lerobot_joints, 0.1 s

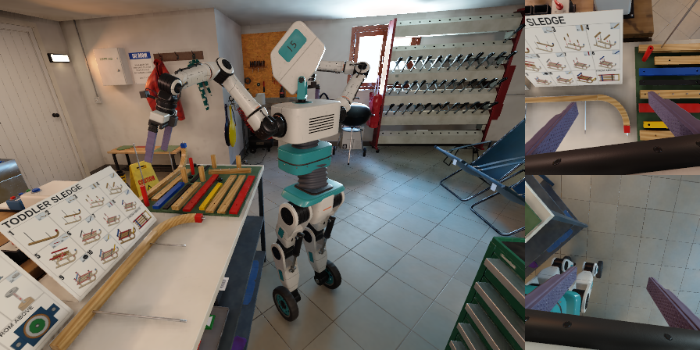R joints -2 131 33 110 -41 97 -143, 320 -300 367, 0 0 -100, 0 -100 0, 128. L joints 150 21 70 94 -122 -72 -72, 105 712 333, 23 31 -92, 80 -60 0, 128. Torso joints 387. Base. Camera -841 867 602, 76 -51 -40, -57 -82 -4
{"right_j1.pos": -2.3, "right_j2.pos": 131.3, "right_j3.pos": 32.9, "right_j4.pos": 110.1, "right_j5.pos": -41.1, "right_j6.pos": 97.2, "right_j7.pos": -143.2, "right_grip.pos": 100, "left_j1.pos": 149.5, "left_j2.pos": 21.0, "left_j3.pos": 69.9, "left_j4.pos": 94.0, "left_j5.pos": -122.1, "left_j6.pos": -72.2, "left_j7.pos": -72.2, "left_grip.pos": 100, "t1.pos": 386.5, "forward.pos": 0.0, "left.pos": 0.0, "turn_left.pos": 0.0}

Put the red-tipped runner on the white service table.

{"right_j1.pos": -2.2, "right_j2.pos": 131.4, "right_j3.pos": 33.0, "right_j4.pos": 110.1, "right_j5.pos": -41.0, "right_j6.pos": 97.2, "right_j7.pos": -143.1, "right_grip.pos": 100, "left_j1.pos": 151.3, "left_j2.pos": 22.6, "left_j3.pos": 70.1, "left_j4.pos": 96.5, "left_j5.pos": -120.2, "left_j6.pos": -69.0, "left_j7.pos": -76.8, "left_grip.pos": 93, "t1.pos": 386.5, "forward.pos": 0.0, "left.pos": 0.0, "turn_left.pos": 0.0}
